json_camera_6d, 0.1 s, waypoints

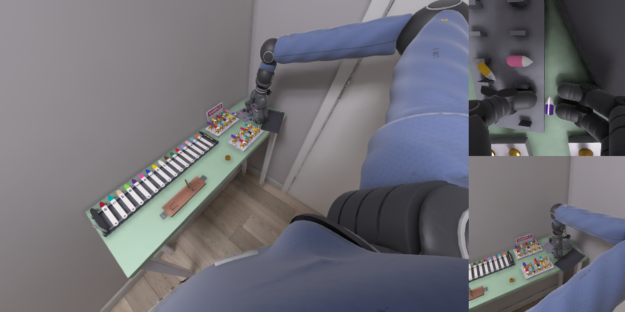R 114 -228 924, -10 53 84, 58 72 -38, 24, tips 0 -24 158, 15 23 160, -15 23 160. Base. Camera 570, 0 -64 -77
{"arm": {"position": [0.114, -0.228, 0.924], "rotation": [0.807, -0.453, 0.379, 0.583, 0.717, -0.382], "gripper": 0.024, "thumb": [0.000, -0.024, 0.158], "index": [0.015, 0.023, 0.160], "middle": [-0.015, 0.023, 0.160]}, "base": [0.000, 0.000, 0.000]}

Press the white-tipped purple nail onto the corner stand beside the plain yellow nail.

{"arm": {"position": [0.112, -0.230, 0.928], "rotation": [0.807, -0.453, 0.380, 0.583, 0.718, -0.381], "gripper": 0.024, "thumb": [0.000, -0.024, 0.159], "index": [0.015, 0.023, 0.160], "middle": [-0.015, 0.023, 0.161]}, "base": [0.000, 0.000, -0.001]}
